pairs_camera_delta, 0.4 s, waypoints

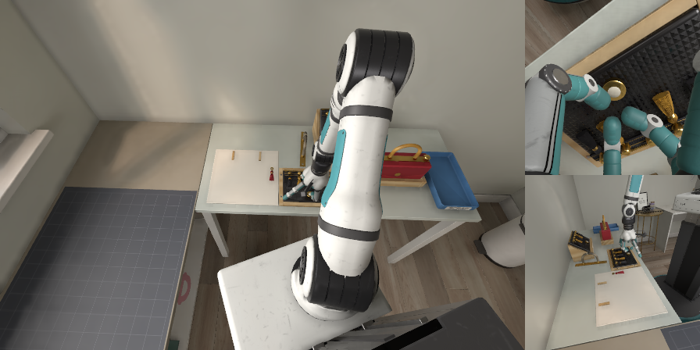R 201 65 1002, 0 55 83, -1 -83 55, 18, tips 0 -17 132, 112 -36 130, 10 13 133, -10 14 133, -106 -34 136. Camera 924, 0 -56 -83

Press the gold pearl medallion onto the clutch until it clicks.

position x=+1 y=-10 z=-16 rotation rx=+0.0 ry=-1.2 rz=-1.8 grip=+1 thumb thumb_x=+0 thumb_y=+0 thumb_z=+0 index index_x=+1 index_y=+0 index_z=-1 middle middle_x=+0 middle_y=+0 middle_z=+0 ring ring_x=+0 ring_y=+0 ring_z=+0 little little_x=-4 little_y=-1 little_z=-4
